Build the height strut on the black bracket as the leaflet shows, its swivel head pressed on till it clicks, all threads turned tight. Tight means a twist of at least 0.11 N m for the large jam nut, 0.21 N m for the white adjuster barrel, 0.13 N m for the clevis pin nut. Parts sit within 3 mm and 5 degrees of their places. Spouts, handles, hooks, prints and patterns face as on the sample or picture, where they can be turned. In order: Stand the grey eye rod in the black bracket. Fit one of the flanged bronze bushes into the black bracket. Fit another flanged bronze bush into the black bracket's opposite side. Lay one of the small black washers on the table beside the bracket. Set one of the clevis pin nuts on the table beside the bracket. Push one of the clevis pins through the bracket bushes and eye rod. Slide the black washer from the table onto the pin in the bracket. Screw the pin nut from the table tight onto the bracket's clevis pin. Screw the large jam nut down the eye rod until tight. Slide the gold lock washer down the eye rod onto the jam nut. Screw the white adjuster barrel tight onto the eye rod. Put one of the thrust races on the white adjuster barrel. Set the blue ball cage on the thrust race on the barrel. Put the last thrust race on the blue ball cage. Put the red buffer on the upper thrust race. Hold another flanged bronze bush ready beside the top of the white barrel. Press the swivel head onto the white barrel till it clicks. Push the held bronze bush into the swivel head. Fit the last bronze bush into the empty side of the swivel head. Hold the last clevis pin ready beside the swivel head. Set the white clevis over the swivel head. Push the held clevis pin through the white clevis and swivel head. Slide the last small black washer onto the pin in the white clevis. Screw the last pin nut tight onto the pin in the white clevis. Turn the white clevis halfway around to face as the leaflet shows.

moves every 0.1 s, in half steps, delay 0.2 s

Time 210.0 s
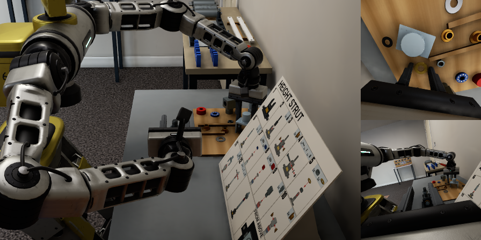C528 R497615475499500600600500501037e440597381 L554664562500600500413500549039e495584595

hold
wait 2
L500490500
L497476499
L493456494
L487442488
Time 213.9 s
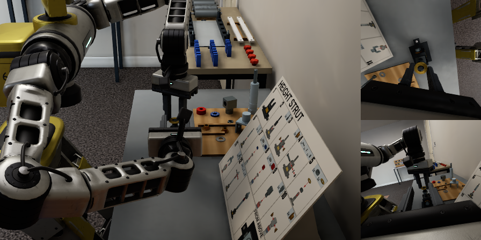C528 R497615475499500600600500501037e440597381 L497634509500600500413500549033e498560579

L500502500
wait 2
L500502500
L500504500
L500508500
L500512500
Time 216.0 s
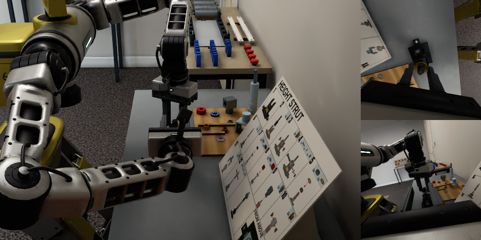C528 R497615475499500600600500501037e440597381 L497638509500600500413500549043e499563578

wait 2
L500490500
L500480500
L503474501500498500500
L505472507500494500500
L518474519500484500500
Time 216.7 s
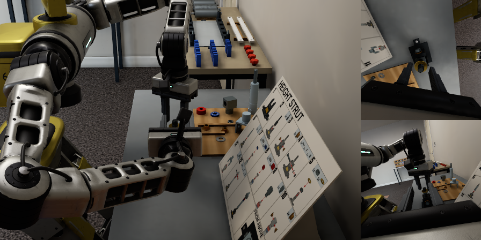C528 R497615475499500600600500501037e440597381 L497635509500600500413500549043e498561578

L533480535500470500497
L551482555500452500500
L567482573500440500500
L575482583500432500500
L580482585500426500500
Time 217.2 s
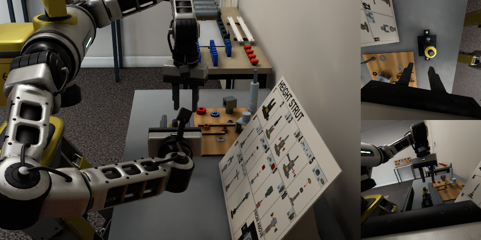C528 R497615475499500600600500501037e440597381 L506629519500600500402500521040e495559587

L582482586500424500500e476494544
L581484587502426499500e479492534
L581484589502426499500e484498525
L581486589500424500500e488502520
L581486587500426500500
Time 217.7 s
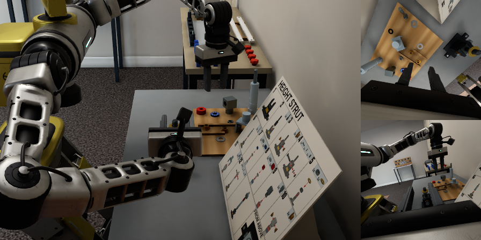C528 R497614475499500600600500501037e440597381 L526624540500600500409500459040e488558601

L581484587502426499500
L581486587502426499500
L579488583502428499500
L568492570502438499500
L554494556502450499500
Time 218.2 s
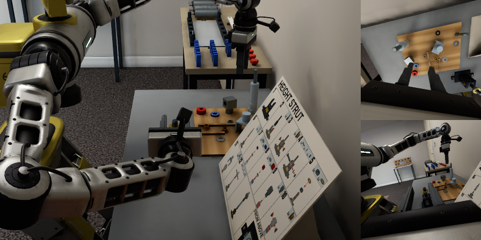C528 R497615475499500600600500501037e440597381 L551620568500600499466499406040e487559603

L539500539502466499500
L524504523502482499500
L510512509499492498500
L503516501
L500510500
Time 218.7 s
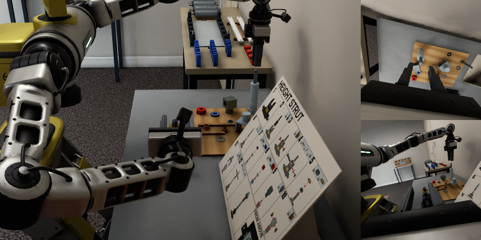C528 R497615475499500600600500501037e440597381 L562619580499600500501500400040e492562597

L500504500
hold
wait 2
L502506499
L502516499
L500530500
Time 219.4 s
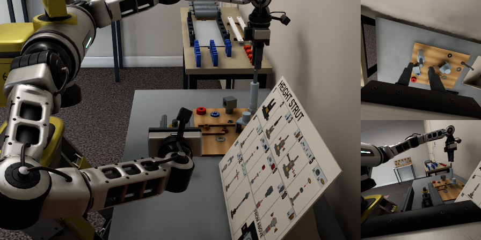C528 R497615475499500600600500501037e440597381 L562622580500600499502499400040e492563598

L500544500
L500556500
L500564500
L500558500
L500548500
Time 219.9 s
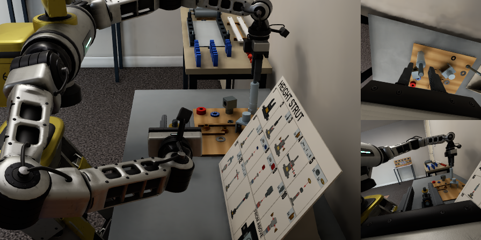C528 R497615475499500600600500501037e440597381 L562633580500600499502499400040e493568598

L500534500
L502520499
L502508499
hold
hold
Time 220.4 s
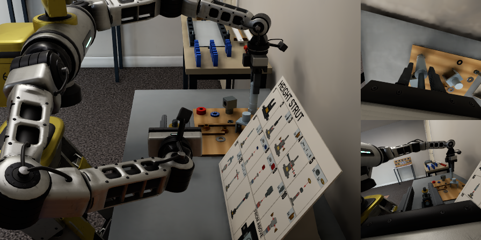C528 R497615475499500600600500501037e440597381 L562643580500600499502499400040e493574598

L498500501500500500461
hold
hold
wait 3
L500488500
L500474500
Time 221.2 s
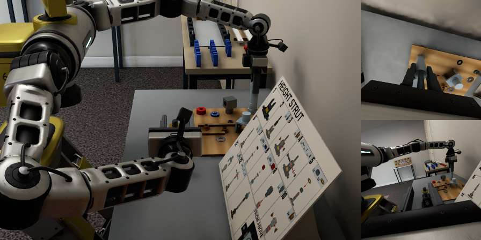C528 R497615475499500600600500501037e440597381 L562643580500600499502499400027e493574598

L501460497
L498454494500498500500e497470499
L485458482501492502500
L468464467502486499500
L450466448500478500500
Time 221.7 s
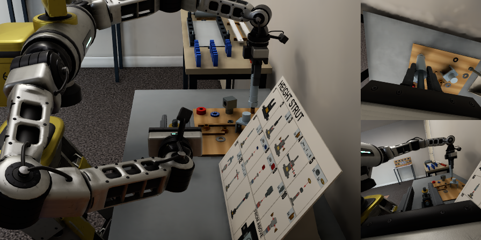C528 R498614475499500600600500501037e440597381 L562635579500600500503500400027e493570598

L437464432500470500500
L426462419500466500500
L420464415500464500500
L419464413499462503500
L419466413499462503500
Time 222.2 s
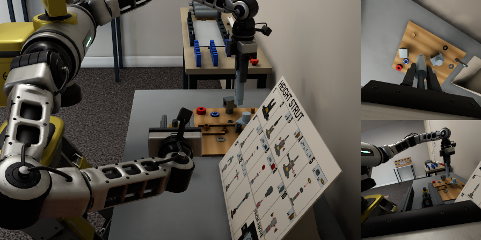C528 R498615475499500600600500501037e440597381 L548627564501600500525500403027e488559603

L419466411500462500500e494454474
L419466411500460500500e497452465
L419468411500460500500e499456460
L421468411498462501500e501458452
L419468411498462501500e498456445
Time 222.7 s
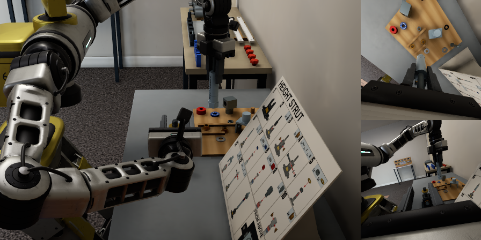C528 R497615475499500600600500501037e440597381 L523617537500600500561500421027e486548598

L422470414500462500500
L429474422500466500500
L441478435499472503500
L459484454499480503500
L476492471500486500500
